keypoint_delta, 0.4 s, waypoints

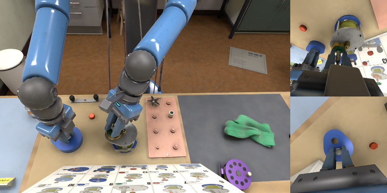R -229 562 262, 0 100 0, 39 0 92, 20. L -75 504 260, -35 88 -32, 68 0 -74, 22. Base. Camera 600, 4 79 61, 100 -4 0

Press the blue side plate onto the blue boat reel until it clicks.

R500465500502500506498500494 L509470511508500493496500503 B500500500
